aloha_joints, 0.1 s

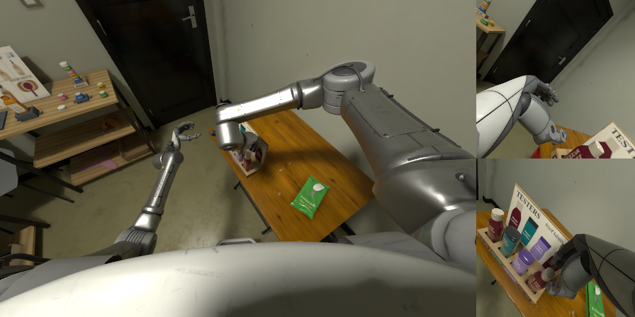R joints 79 29 -92 99 -127 98 -44, 542 -69 187, 0 -2 -100, 71 -71 2, 37, tips 14 24 134, 25 77 135, 6 77 135, -11 77 131. L joints 11 12 -10 87 46 -15 49, 722 179 156, 52 -83 -19, -85 -52 -5, 60, tips 12 -13 134, 25 -89 136, 7 -89 136, -11 -89 131. Torso joints 824. Base. Camera 126 -5 769, 54 -4 -84, -7 -100 0
[0.196, 0.207, -0.179, 1.520, 0.797, -0.258, 0.858, 0.58, 0.012, -0.013, 0.134, 0.025, -0.089, 0.136, 0.007, -0.089, 0.136, -0.011, -0.089, 0.131, 1.382, 0.504, -1.601, 1.735, -2.220, 1.716, -0.776, 0.36, 0.014, 0.024, 0.134, 0.025, 0.077, 0.135, 0.006, 0.077, 0.135, -0.011, 0.077, 0.131, 0.824, 0.000, 0.000, 0.000]

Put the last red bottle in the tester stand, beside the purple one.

[0.196, 0.206, -0.178, 1.521, 0.796, -0.260, 0.859, 0.58, 0.013, -0.013, 0.134, 0.025, -0.089, 0.136, 0.007, -0.090, 0.136, -0.011, -0.089, 0.131, 1.449, 0.434, -1.596, 1.742, -2.138, 1.763, -0.720, 0.36, 0.014, 0.024, 0.134, 0.025, 0.078, 0.135, 0.006, 0.077, 0.135, -0.011, 0.077, 0.131, 0.823, 0.000, 0.000, 0.000]
